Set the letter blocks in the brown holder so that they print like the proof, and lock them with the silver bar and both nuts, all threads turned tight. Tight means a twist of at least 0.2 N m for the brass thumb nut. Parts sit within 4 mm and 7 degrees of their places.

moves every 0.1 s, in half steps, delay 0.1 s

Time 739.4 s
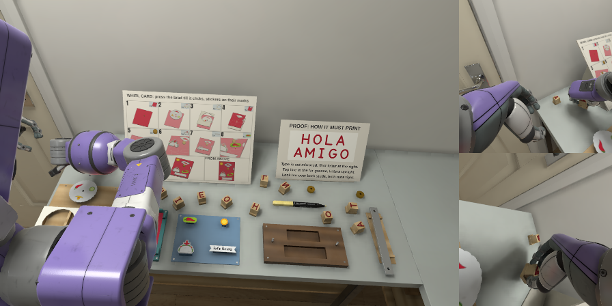C548 R406713431550584519464500593021t516529624i524565625m506564625r490540561e458648374 L355688425543590503477514404036t515478624i524427625m506427625r490460566e319679334

R517466423t501514496r500501497e544482505 L553522538511554534500i500499500m500499500
R540488406i499493498m500493497e558492500 L560528542518562539500i500499500m500499500
R579496421t501514496r500501498e586494492 L564530544523568539500
R613496447e611490482 L564528544526570536500
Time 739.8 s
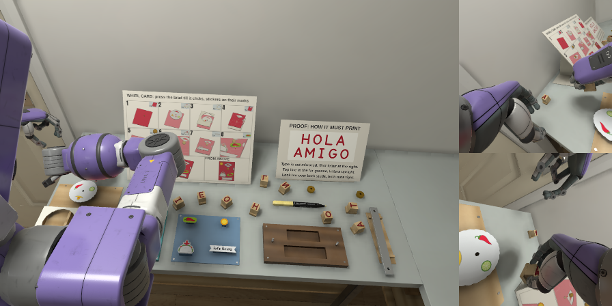C548 R411705414550584520464500593021t515528624i524565625m507564625r490541557e467644374 L366693433517599498436510424037t515479624i524427625m506427625r490460566e324673348

R629498470e624484473 L564530541531568532500
R638498479e628480460 L563534539536570529500
R636496483e624476450 L557532536539568523500
R633494486e619470439 L552528536538566516500
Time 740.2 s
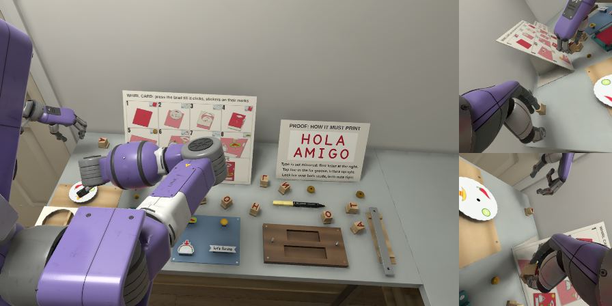C548 R438704408550584520464500593021t515528624i524565625m507564625r490542556e492641369 L378699443498598518406504466037t515479624i524427625m506427625r490460566e334669359

R636496486e616472424 L545528532535558511500
R633494486e606472414 L536522526531548506500
R623498484e591476413 L524530516523532503500
R608496488e574476418 L515528510514520500500
